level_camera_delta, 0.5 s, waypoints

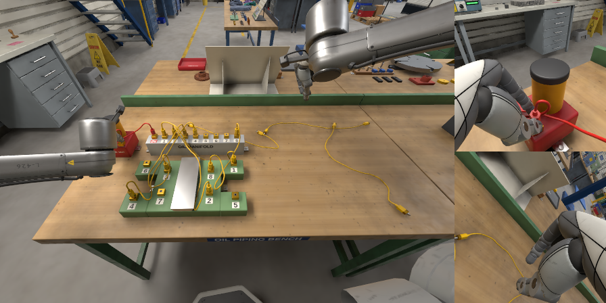R 248 284 538, 31 95 -1, 2 0 100, 12, tips 15 31 134, 16 71 135, 7 47 80, -11 43 71. L -405 442 492, 8 83 55, 96 8 -25, 0, tips 17 -40 134, 18 -63 136, 7 -49 68, -11 -47 60. Base. Head -9 46. Camera 537, 0 72 70, 100 0 0

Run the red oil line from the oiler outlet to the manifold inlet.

R499500501500500500501t500500500i500499500m500500499r500500500 L500503501499500500500t504464482i507538480m500500500r500500500 B500500500
